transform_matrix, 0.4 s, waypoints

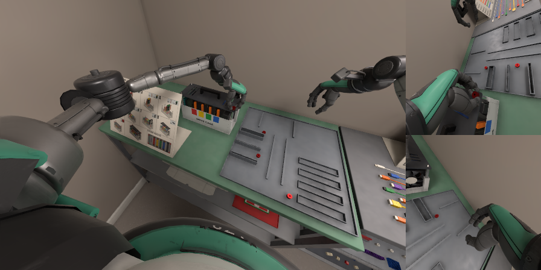R 609 -275 235, 0 -1 -100, 96 27 -1, 28, tips 15 25 124, 24 68 125, 7 68 125, -10 40 66, -21 39 60. L 593 28 184, 0 1 -100, -48 88 1, 9, tips 16 -32 124, 24 -56 125, 6 -57 125, -9 -40 60, -21 -40 55. Base. Head 17 49. Camera 86 22 571, 61 19 -77, 28 -96 -1
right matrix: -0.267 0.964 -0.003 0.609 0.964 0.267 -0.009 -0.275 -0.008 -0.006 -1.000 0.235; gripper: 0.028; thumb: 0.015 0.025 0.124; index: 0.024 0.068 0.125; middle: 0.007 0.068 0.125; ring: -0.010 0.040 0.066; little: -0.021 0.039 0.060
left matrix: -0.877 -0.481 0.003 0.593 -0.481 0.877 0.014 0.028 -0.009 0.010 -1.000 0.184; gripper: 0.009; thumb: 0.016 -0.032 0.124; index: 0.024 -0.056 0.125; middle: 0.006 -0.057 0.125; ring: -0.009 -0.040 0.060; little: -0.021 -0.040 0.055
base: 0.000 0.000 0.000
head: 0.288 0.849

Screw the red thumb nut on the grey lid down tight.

right matrix: -0.267 0.964 -0.003 0.609 0.964 0.267 -0.009 -0.274 -0.008 -0.006 -1.000 0.236; index: 0.024 0.067 0.125; middle: 0.007 0.068 0.126; little: -0.021 0.039 0.059
left matrix: -0.993 -0.120 0.005 0.593 -0.120 0.993 0.005 0.029 -0.006 0.004 -1.000 0.184; gripper: 0.007; index: 0.025 -0.057 0.125; little: -0.021 -0.040 0.054
head: 0.287 0.847
